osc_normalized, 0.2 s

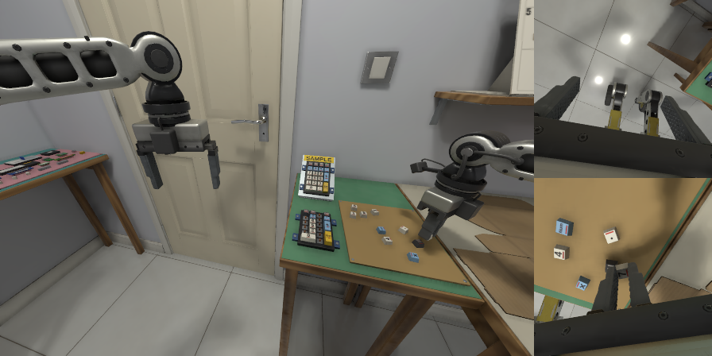R 440 -387 37, 0 0 -100, 41 -91 0, 15. L 447 164 172, 0 0 -100, 0 -100 0, 110. Base. Camera 131 0 355, 88 0 -48, 0 -100 0

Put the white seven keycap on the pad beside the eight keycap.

[0.057, 0.253, 0.068, 0.000, -0.001, -0.510, 1.00, 0.000, 0.000, 0.000, 0.000, 0.000, 0.000, -1.00, 0.000, 0.000, 0.000]
